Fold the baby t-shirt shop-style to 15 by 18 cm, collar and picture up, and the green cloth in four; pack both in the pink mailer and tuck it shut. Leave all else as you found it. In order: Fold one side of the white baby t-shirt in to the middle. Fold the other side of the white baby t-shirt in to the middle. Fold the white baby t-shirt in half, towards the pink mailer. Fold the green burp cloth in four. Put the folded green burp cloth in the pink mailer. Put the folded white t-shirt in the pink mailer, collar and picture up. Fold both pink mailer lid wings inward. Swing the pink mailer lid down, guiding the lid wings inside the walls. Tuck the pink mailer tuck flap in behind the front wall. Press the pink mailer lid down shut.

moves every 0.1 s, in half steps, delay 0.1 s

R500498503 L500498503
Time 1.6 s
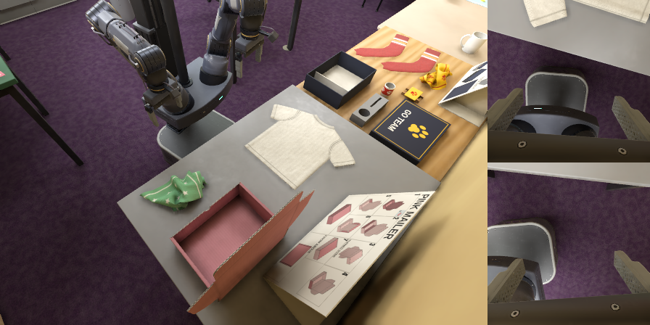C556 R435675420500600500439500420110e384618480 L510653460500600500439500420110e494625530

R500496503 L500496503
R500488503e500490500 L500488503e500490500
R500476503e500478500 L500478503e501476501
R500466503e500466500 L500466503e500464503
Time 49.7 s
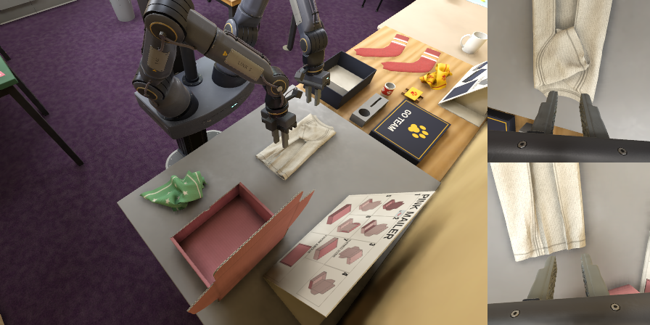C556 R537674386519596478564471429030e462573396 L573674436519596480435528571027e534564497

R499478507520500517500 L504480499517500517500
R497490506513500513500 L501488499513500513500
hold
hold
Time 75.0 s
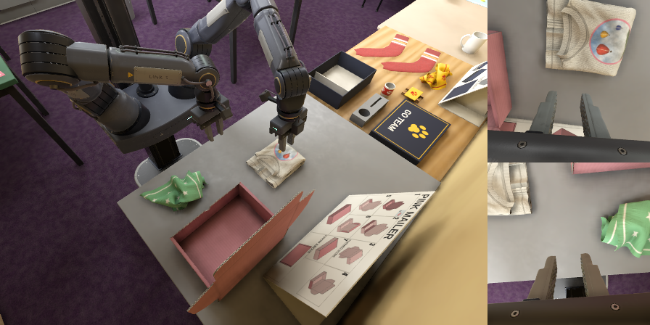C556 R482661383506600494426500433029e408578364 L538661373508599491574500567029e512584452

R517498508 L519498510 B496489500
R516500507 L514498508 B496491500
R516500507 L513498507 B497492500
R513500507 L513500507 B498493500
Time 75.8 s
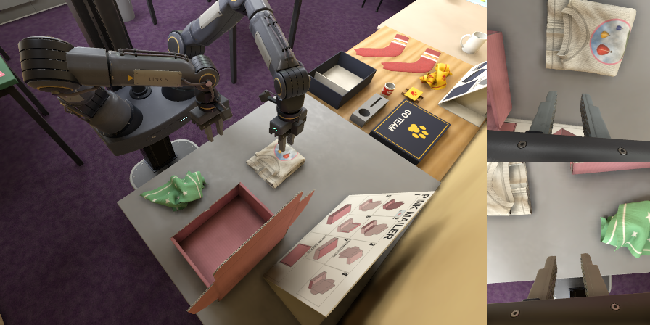C556 R482661383506600494426500433029e407580363 L538661373508599491574500567029e507586451

R501500501
L499498501
hold
hold
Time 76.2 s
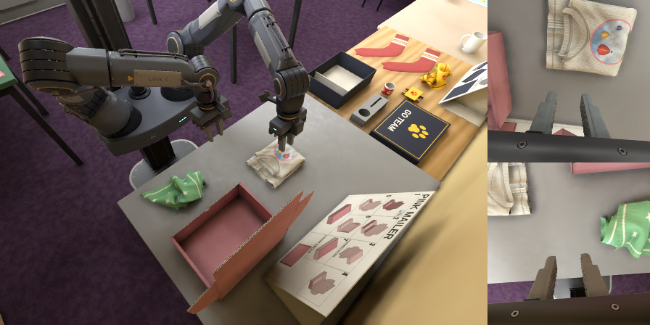C556 R482662383506600493426500433029e407580363 L538661373508599491574500567029e506586451

hold
R496502501493500510500 L496498501500486500500
R493506502486500517503 L496498501500470503503
R490514502482500521500 L494496503500464503500
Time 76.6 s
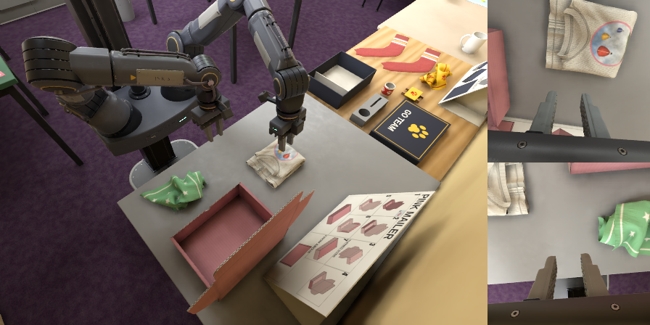C556 R482662383502600490426495433029e409580363 L538661374509599492569500572029e506585451

R486520500482502521500 L490494504500464503500
R480526500483502523500 L485492504500464503500
R477530500483500523500 L485492504500464503500
R476532499483500523500 L486492506500464503500
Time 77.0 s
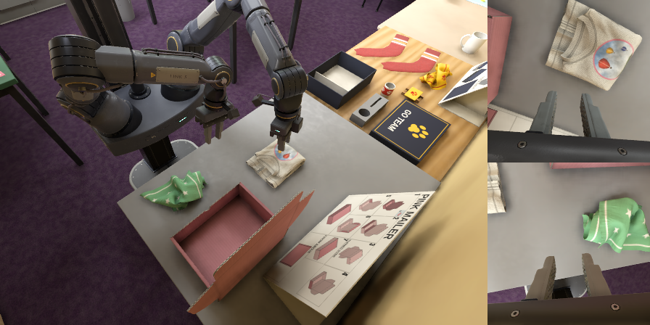C556 R479666383486597479428475435032e417582368 L536660374508599494549502587031e504584449

R475534498482500524500 L483490506500462503500
R475534498481500523503 L479490507500462503500
R476534496482502521500 L479490507500464503500
R477532497482502521500 L477490506500464503500
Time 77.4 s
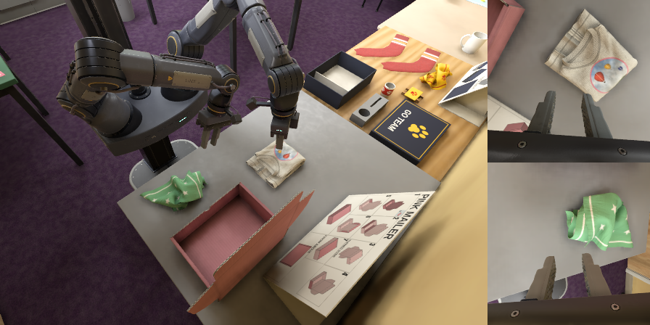C556 R475673383473591468433458439032e426586373 L533659375508600496527502596032e502582449

R479530496485500521500e541532515 L477490506500464503500
R479530493486500520500e535532509 L477490506501464504500
R479528490487500516500e527528507 L477488506500464506500
R477526489489502511500 L479490507500464503500
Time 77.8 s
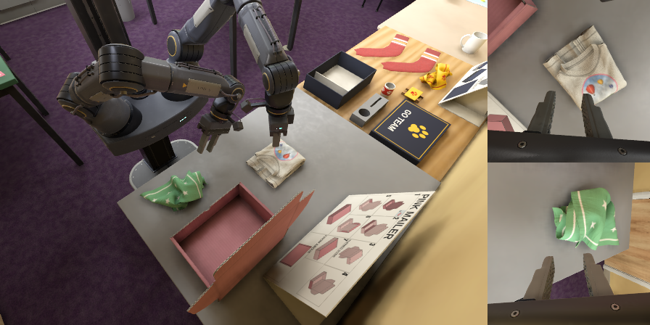C556 R470680381458580457441440446035e434592376 L529657376506600498498502600032e499580449

R476528490490502513500 L477490509500464503500
R474528489490502513500 L477488506500464503500
R476528488490500513500 L482490504500464503503
R477526486489500511500 L483492506500464503500
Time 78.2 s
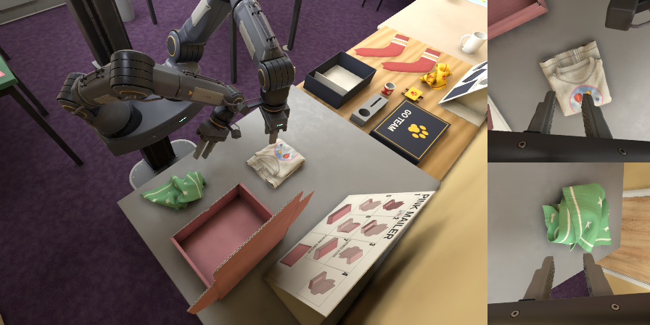C556 R466686379451573452446431451035e438596377 L525655378504600499472502596032e497578450

R477526486490500513500 L483492506500464503500
R479522490492502511500 L487492504500464503500
R483518492492502511500 L489494503500464503500
R489512494489502511500 L490496502500464503500
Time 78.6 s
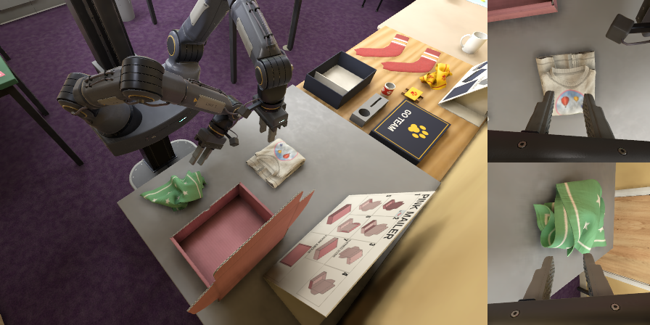C556 R461691376444564448452424457035e442601379 L522654378502600500448501585035e494576450

R491508497489500511500 L494496503500468503500
L496496501500480503500
R496500499
R499498499500500500500
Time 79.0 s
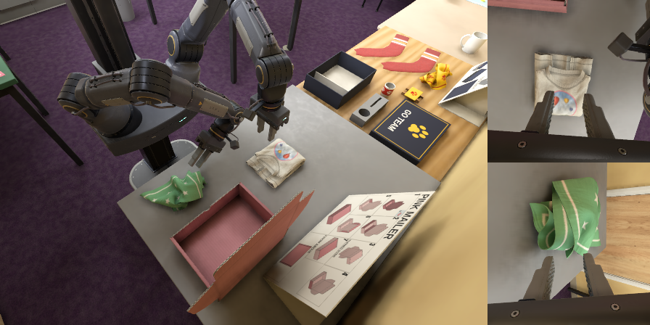C556 R460693376440558444458418461035e446605381 L521653379500600500433500574035e494576450

L497500500500500500500
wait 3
R497498500
R496498499 L494498500
hold
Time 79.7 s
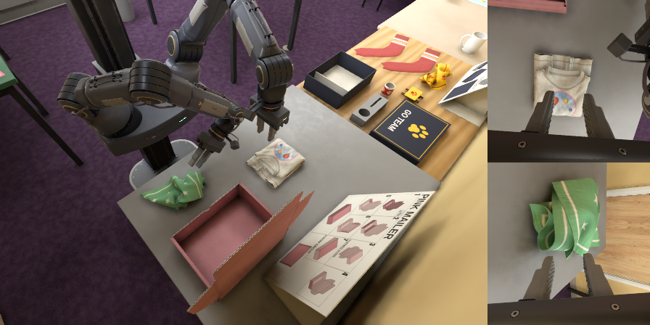C556 R460693375440557444458418461035e446605381 L521654379500600500433500574035e494576450

hold
hold
R496502499 L499498501
R490506496
R484510490
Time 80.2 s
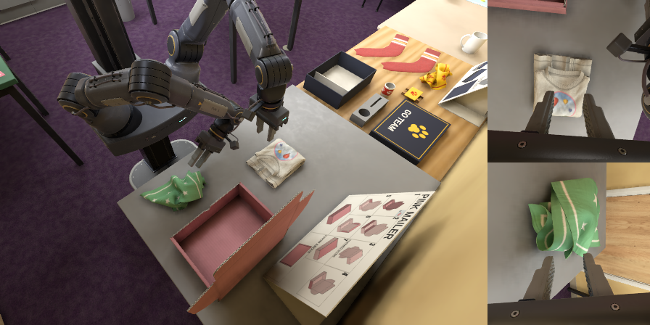C556 R460693375440558444458418461035e445605381 L521654379500600500433500574035e493576450

R481512488
R480514486
R479518485e497510480
R479518485
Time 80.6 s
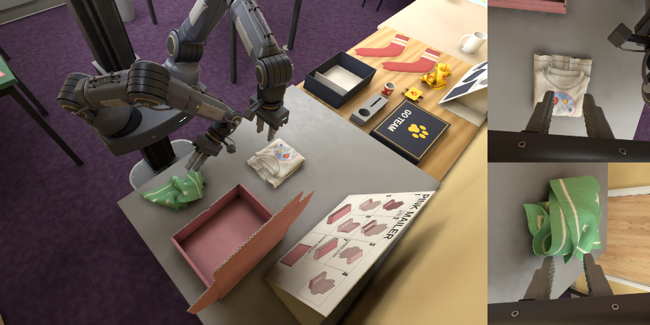C556 R457696373440557444458418461035e445605379 L521654379500600500433500574035e494576450

R480516486
R484510490
R490506493
R493502496
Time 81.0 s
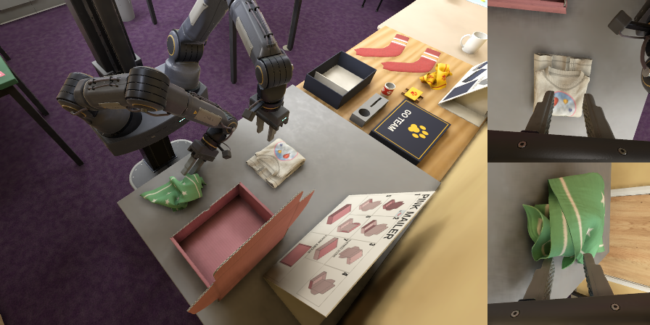C556 R453699370440557444458418461035e444606376 L521654379500600500433500574035e494576450

hold
hold
R499498501500500500491
hold
hold
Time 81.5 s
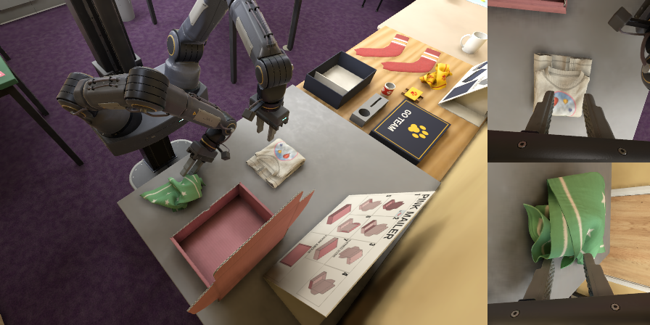C556 R453700369440558444458418461035e444606376 L521654379500600500433500574035e494576450

R497500500
hold
hold
R499498501500500500490
R499498501500500500490
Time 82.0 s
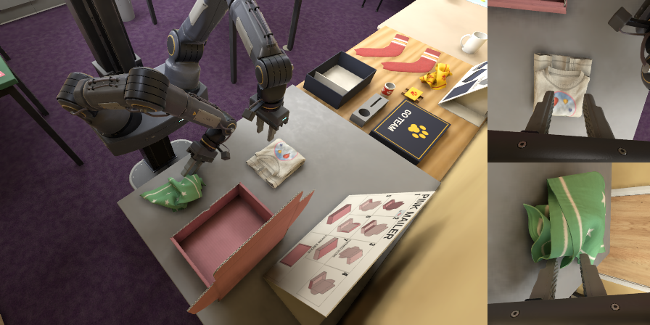C556 R453700369440557444458418461026e444606376 L521654379500600500433500574035e494576450

R499498501500500500503
R497500500
R497500500500500500495
hold
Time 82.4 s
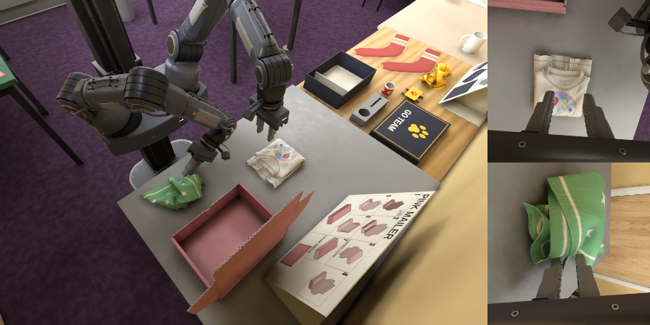C556 R453700369440557444458418461019e444606376 L521654379500600500433500574035e494576450

hold
hold
hold
hold
R500498500500500500496
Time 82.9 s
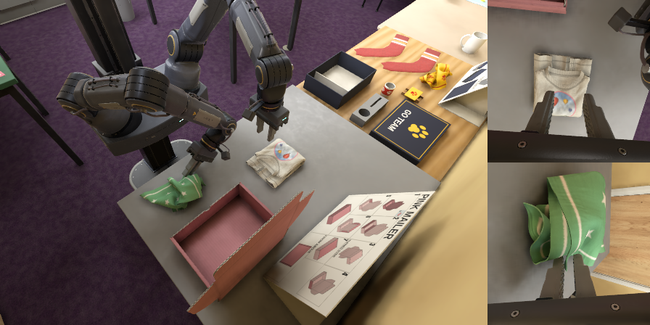C556 R453700369440557444458418461011e444606376 L521654379500600500433500574035e494576450

hold
R497498500500500500504
hold
R497500500500500500495
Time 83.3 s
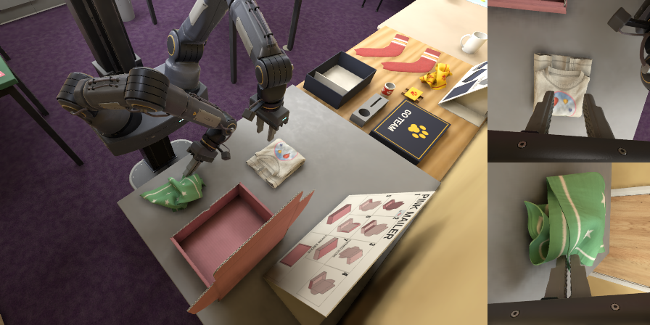C556 R453699369440557444458418461004e444606376 L521654379500600500433500574035e494576450

hold
hold
R499498501
hold
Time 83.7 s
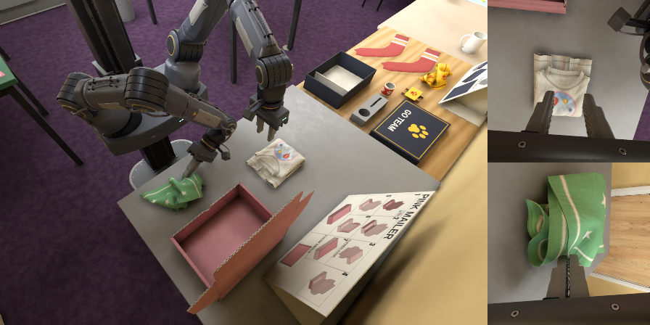C556 R453700369440557444458418461002e444607376 L521654379500600500433500574035e494576450

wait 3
R499492499510494498500
R499486496518488498500
R496476493523484500500 L497498500
R497466492524484501500
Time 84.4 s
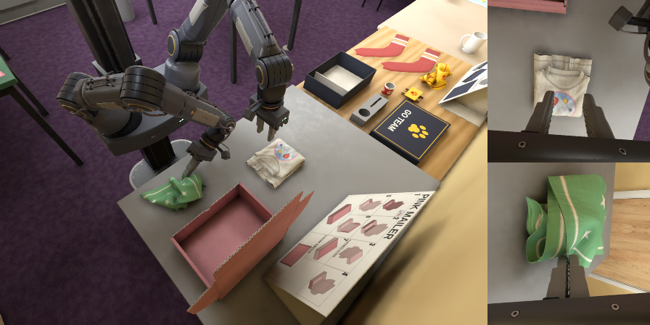C556 R453698369442561446459421454002e442604374 L521654379500600500433500574035e494576450

R497460489524484501500
R498458487524484501500
R497460486524484501500
R497464486524484501500
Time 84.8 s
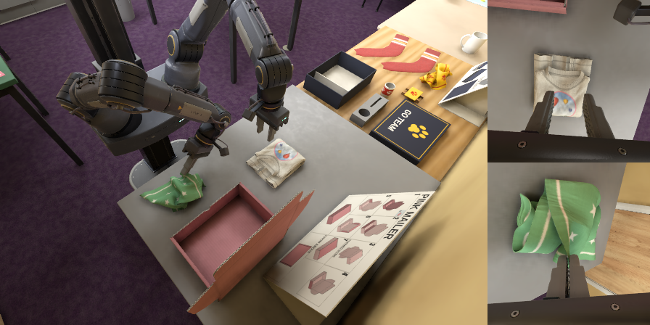C556 R453691366448569450466430437002e433596369 L521654379500600500433500574035e494576450

R496468485524480498500
R494472486523478497500e449476472
R494474486521476495500e449480472
R493474485520476497500
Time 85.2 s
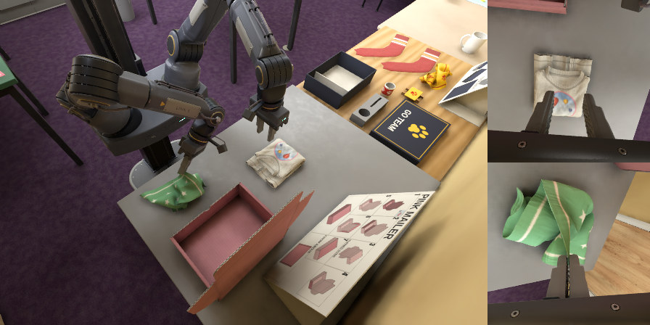C556 R452685364454577456474441424002e423590363 L521654378500600500433500574035e494576450

R491476483521476495500
R490478482523476497500
R491478480523474497500
R491478480521476495500
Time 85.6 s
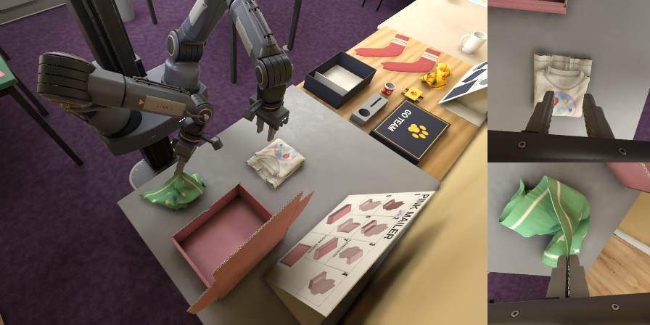C556 R451679360464585462489455411002e411585359 L521654378500600500433500574035e494576450

R490478482521476495500
R490478482523476497500
R490480482523474497500
R491482483521476495500
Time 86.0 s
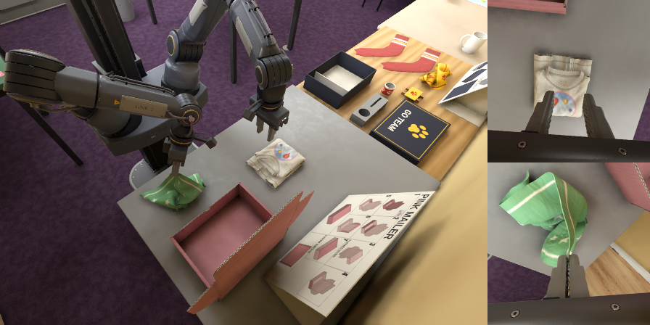C556 R449675356472591470505470405002e400582356 L521654378500600500433500574035e494576450

R490482485521476495500
R490482485520476497500
R491482486517474497500
R491484486514474494500
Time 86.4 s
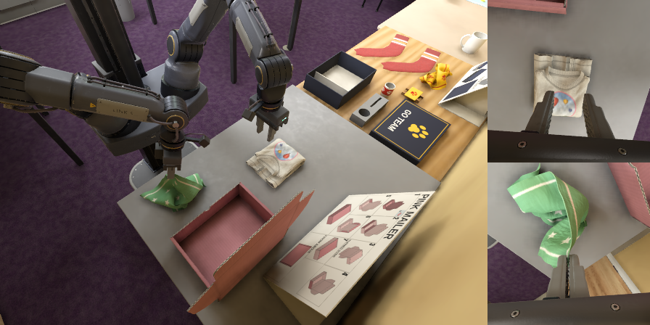C556 R447672352479596480521484403002e390581354 L521654378500600500433500574035e494576450

R490484487513476493500
R490482487510476493500e460500495
R491482486510476493500
R491484486510476493500
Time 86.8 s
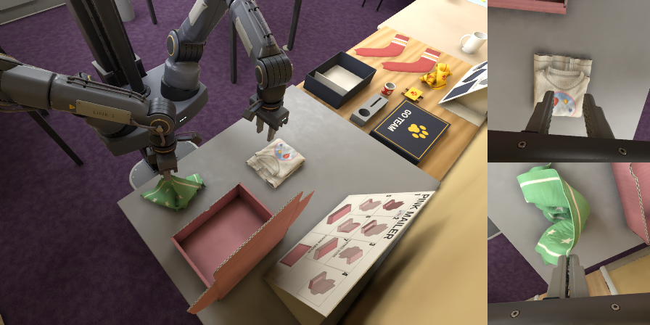C556 R446668349487598486537491407002e382580353 L521654378500600500433500574035e494576450

R491484489513476493500
R491486492513476493500
R491488492510476493500
R494490492510474493500
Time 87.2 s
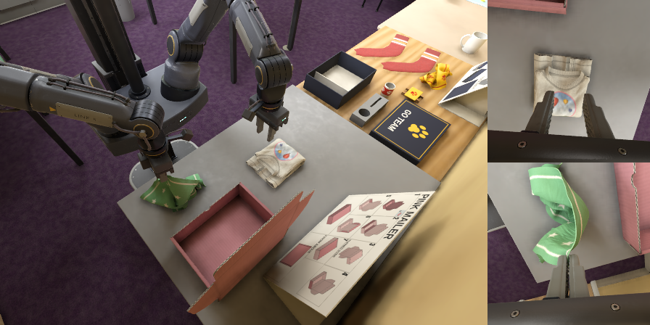C556 R444665346494599492552497415002e374580353 L521654378500600500433500574035e494576450

R496492496510474493500
R497494497510478493500
R497496500507486496500
hold
